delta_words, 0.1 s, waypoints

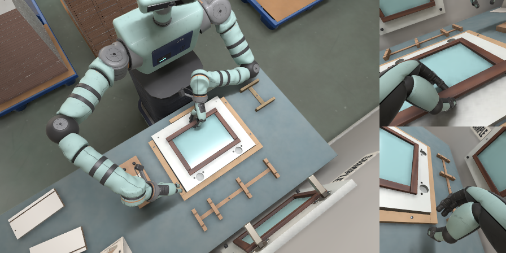R -73 918 87, 0 100 9, 100 0 -3, 31, tips 13 18 104, 20 61 106, 5 61 106. L 18 993 375, -41 87 -28, -56 0 83, 9, tips 13 -23 104, 13 -51 105, 6 -37 52. Base. Camera 1027, 0 94 34, 100 0 0

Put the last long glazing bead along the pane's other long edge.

R right 0 tipaway 0 open 1t500500500i500500500m500500499 L down 4 away 1 close 9t502486496i502513495m500500500 B500500500
